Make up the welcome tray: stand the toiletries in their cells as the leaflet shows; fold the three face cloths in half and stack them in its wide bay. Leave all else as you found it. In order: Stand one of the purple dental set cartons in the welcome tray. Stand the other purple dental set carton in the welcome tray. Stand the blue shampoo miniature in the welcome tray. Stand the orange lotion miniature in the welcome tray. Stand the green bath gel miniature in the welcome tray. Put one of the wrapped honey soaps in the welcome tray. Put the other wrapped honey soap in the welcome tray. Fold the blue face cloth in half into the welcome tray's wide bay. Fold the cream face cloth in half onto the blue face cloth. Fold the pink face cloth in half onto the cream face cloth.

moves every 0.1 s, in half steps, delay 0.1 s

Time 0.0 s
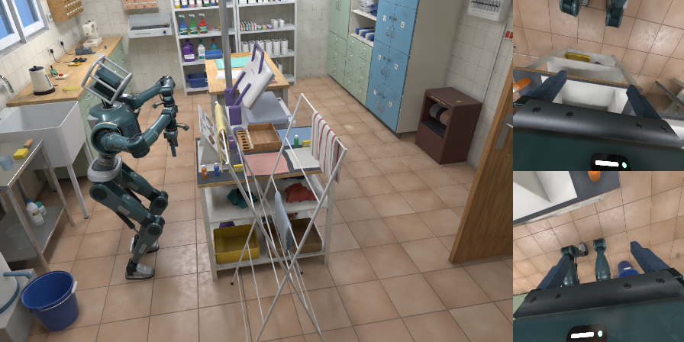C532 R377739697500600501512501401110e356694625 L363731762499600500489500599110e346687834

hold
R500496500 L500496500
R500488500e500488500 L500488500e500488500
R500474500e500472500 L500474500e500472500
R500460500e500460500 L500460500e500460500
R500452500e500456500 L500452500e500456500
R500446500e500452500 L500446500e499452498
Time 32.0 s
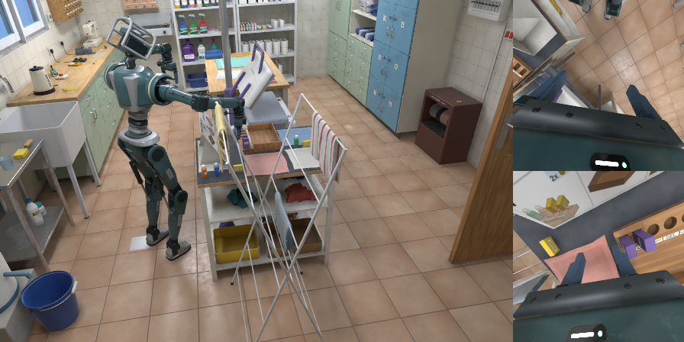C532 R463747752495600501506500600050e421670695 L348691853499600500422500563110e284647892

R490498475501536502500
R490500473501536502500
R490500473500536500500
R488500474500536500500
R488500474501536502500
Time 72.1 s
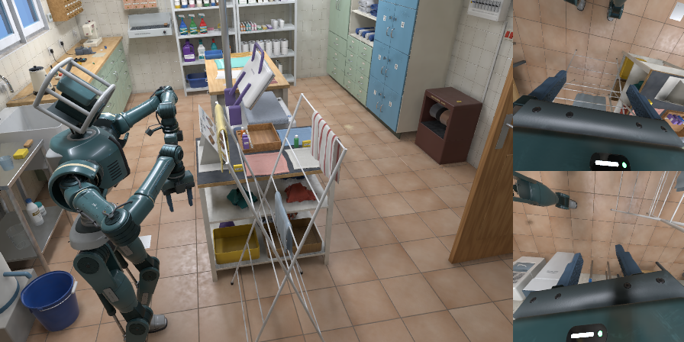C532 R425698511500600499589500547060e401664446 L408691585499600500487500599110e389647660

B497464491
B497464492
B497466492
B497466492
B497467492
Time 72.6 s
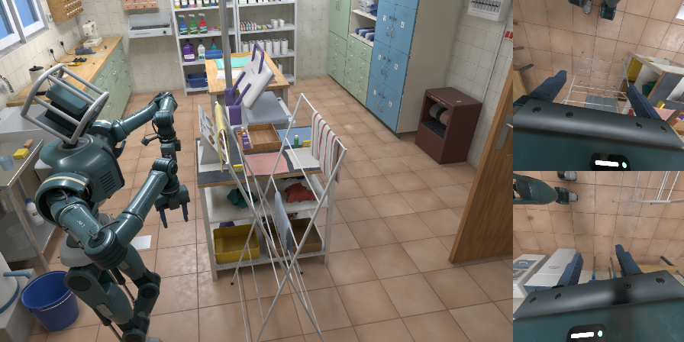C532 R425698490500600499590500544060e399664425 L410691564499600500490500599110e393647639

B497468492
B497469493
B497470493
B497472493
B498473493
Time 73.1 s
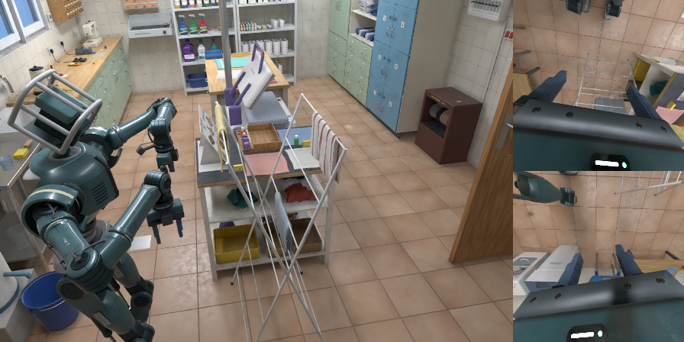C532 R424698471500600499591500541060e396664406 L410691546499600500493500600110e396647620

B498473494
B498474494
B498476495
B498477495
B498479495
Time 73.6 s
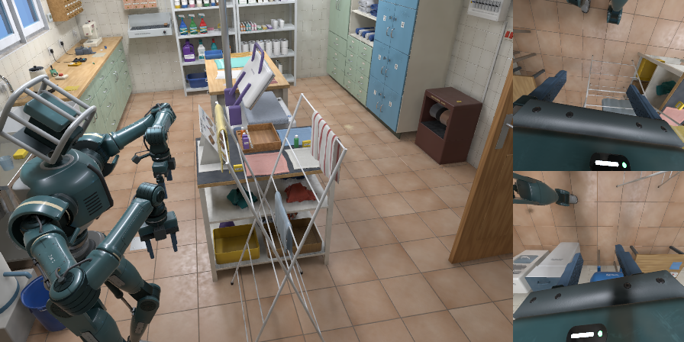C532 R422698455500600499592500539060e393664391 L411691530499600500495500600110e398647605

B498480495
B498481495
B498482496
B499484496
B499485497
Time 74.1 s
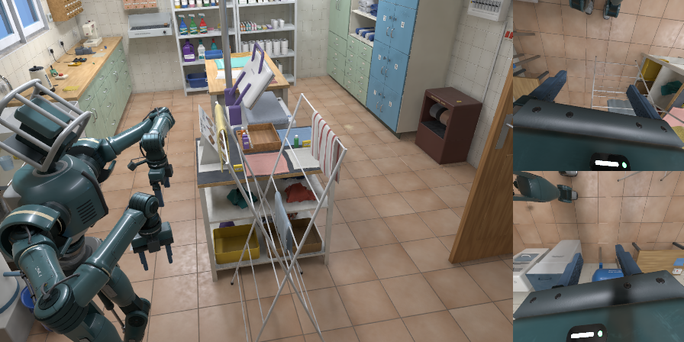C532 R421698443500600499593500538060e390664380 L411691519499600500496500600110e400647593

B499486497
B499488497
B499490497
B499491498
B499492498
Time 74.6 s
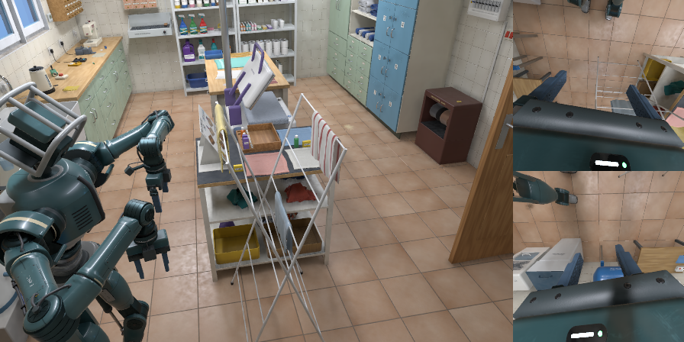C532 R420698436500600499593500537060e389664372 L411691511499600500498500600110e400647586

B500494498
B500495499
B500496500
hold
hold
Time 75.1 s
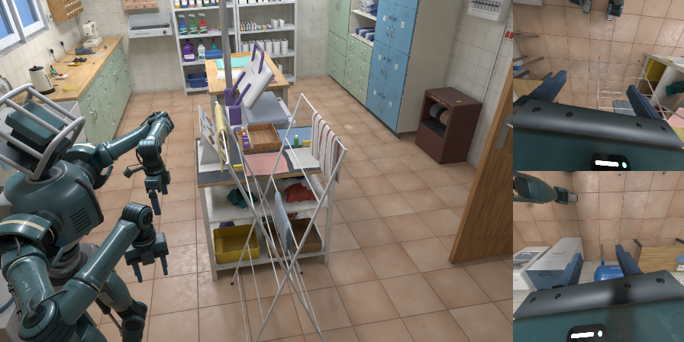C532 R420698433500600499593501536060e388664369 L411691508499600500498500600110e401647582

hold
hold
R501502502
R504506505502500499500
R507510510505500496500
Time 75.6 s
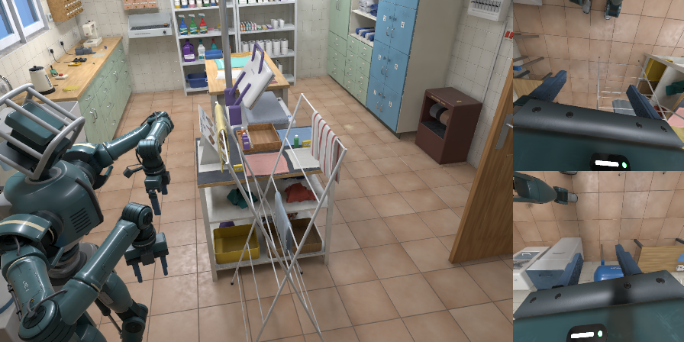C532 R420699433500600499593500536060e388664369 L411691508499600500498500600110e401647582

R510516517506500495500e504520502 Le500500500
R514524522510500493500e507530502
R517530530513502491500e506538505 Le500500500
R520532537515502489500e505542504
R522536544518502487500e505548506
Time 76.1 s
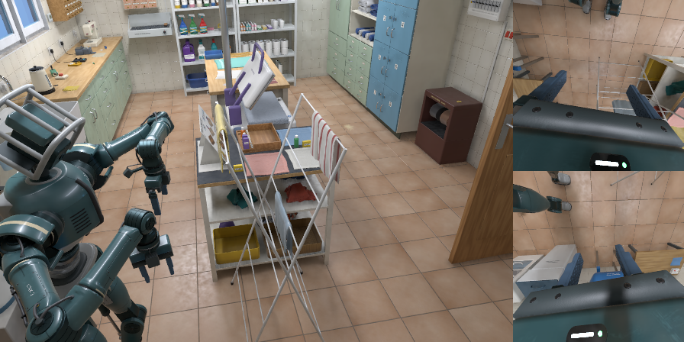C532 R424704439506600508593492535060e389670369 L411691508499600500498500600110e401647582

R523538545521504487500e501554509
R523538548522504486500e498562511
R524538550525506484500e491566509
R524538550528508484500e486568508
R523534548530510483500e479570508
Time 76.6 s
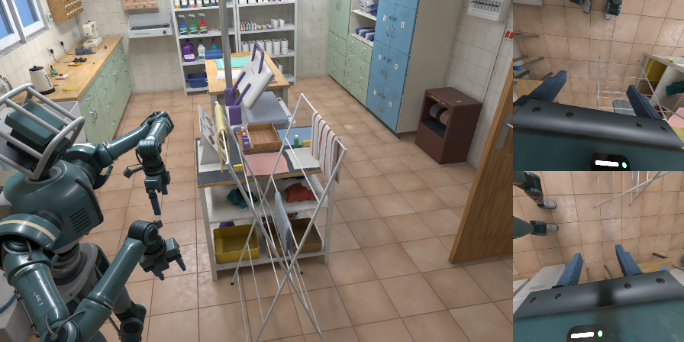C532 R430714451519595526592474528060e390684372 L411691508499600500498500600110e401647582

R522530544530512483500e473574510
R521528539530512483500e468572511
R521526532528514484500e463570510
R519520523528516484500e457566509
R517518517527518486500e453562510
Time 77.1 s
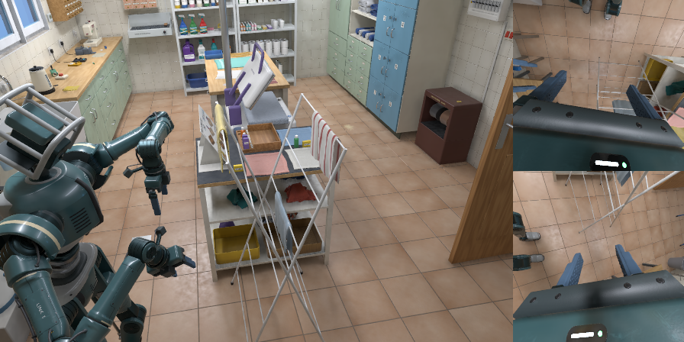C532 R435721461535581547589456509060e382703374 L411691508499600500498500600110e401647582

R516518508524518485500e449556508
R516514501519518486500e449550508
R512514493518518487500e447546509
R512512489516518488500e449538508
R508512487513516491500e452530505
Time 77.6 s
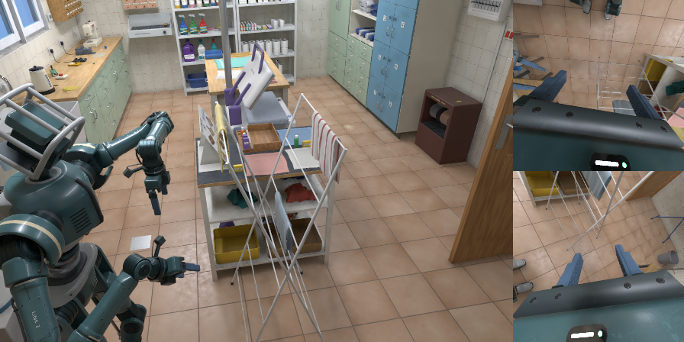C532 R439725462553566554583446485060e370717377 L411691508499600500498500600110e401647582

R507510485510514490500e459524505
R505508486507512492500e465520503
R503506488505510494500e471516504
R503504490505506496500e478510504
R501504494503504498500
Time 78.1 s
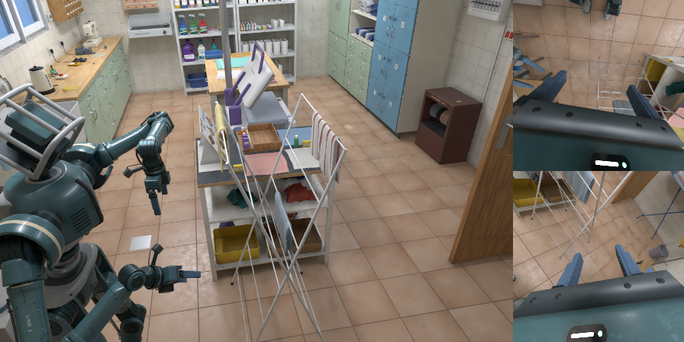C532 R441727458563557552576442471060e359723378 L411691508499600500498500600110e401647582

hold
hold
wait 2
L500502497497498500500
L504506495494492499500
L507512490492486499500e504522502
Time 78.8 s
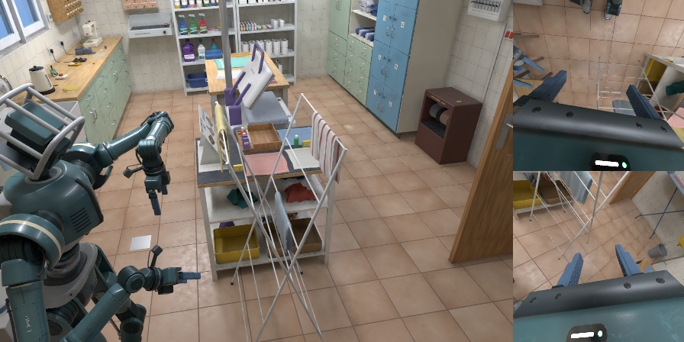C532 R441727458564556552576442470060e357724378 L411691508500600500497500600110e401647582

L508516484489480498500e508536504
L510520480484474499500e508544504
L514522478480468500500e505546506
L517526475478462501500e504558509
L520526473474456502500e501566512
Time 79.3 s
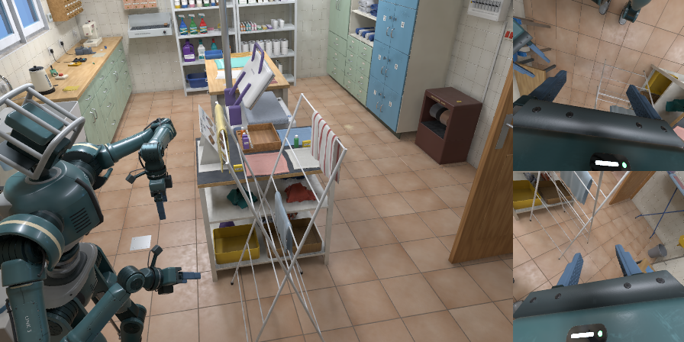C532 R441727458564556552576442470060e358724378 L413696504502599488478512597110e402656584

L522528472471450504500e498570511
L524528472468446506500e493574510
L526528474465442510500e487580512
L528528477462436513500e479584513
L531528482462432515500e472584516
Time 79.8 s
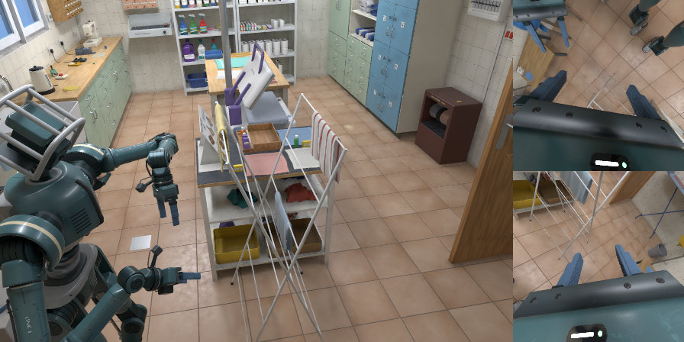C532 R441727458564556552576442470060e358724378 L419703497508593465437532571110e401674587

L533530488461428518500e466584518
L536528496461428521500e461582514
L537528503458426523500e452582515
L537528513459428525500e446574517
L534528522460430524500e442566515
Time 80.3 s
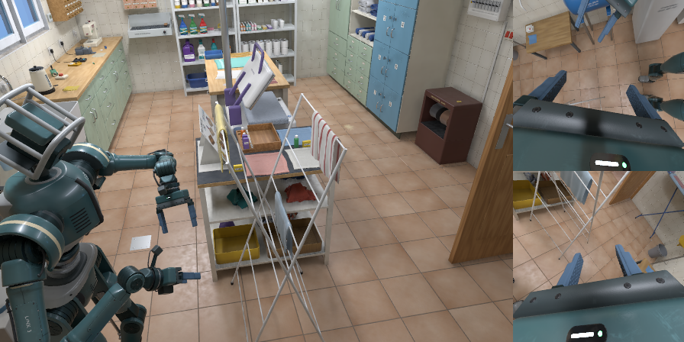C532 R441727458564556552576442470060e358724378 L428710494523579444405531506110e391696590

L533530528462430523500e439562515
L530530535462432523500e436556514
L525528538464438522500e437548512
L521528542465444520500e437540512
L517528544469448518500e438534510
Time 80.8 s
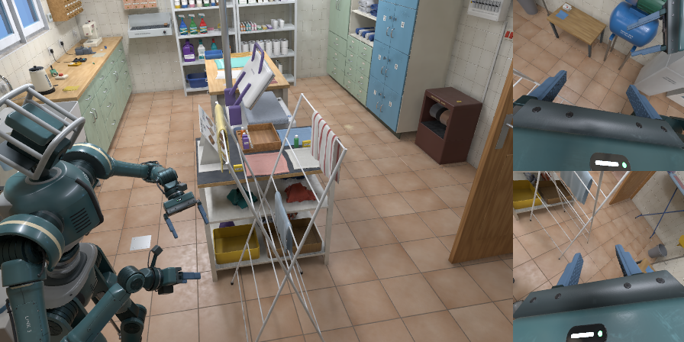C532 R441727458564556552576442470060e358724378 L436718502545566439418502443110e375712594

L515526544472452516500e444526508
L511522542475456513500
L508520539478462511500
L505518534481470509500
L501514529485476506500
